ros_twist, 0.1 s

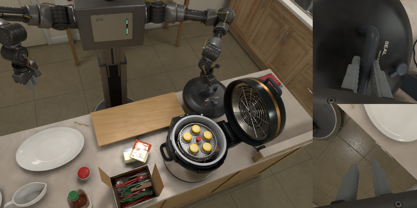R 369 -421 351, 0 0 -100, 89 -46 0, 22. L 432 543 182, 29 29 -91, 94 11 34, 18. Base. Camera 1152 -90 1245, -52 21 -82, 24 97 10

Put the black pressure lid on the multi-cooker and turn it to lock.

right_twist: {linear: {x: 0.000, y: 0.000, z: 0.000}, angular: {x: 0.00, y: 0.00, z: 0.00}}
right_gripper: {position: 0.022}
left_twist: {linear: {x: -0.046, y: -0.125, z: 0.185}, angular: {x: 0.00, y: 0.00, z: 0.00}}
left_gripper: {position: 0.000}
cmd_vel: {linear: {x: 0.000, y: 0.000}, angular: {z: 0.00}}
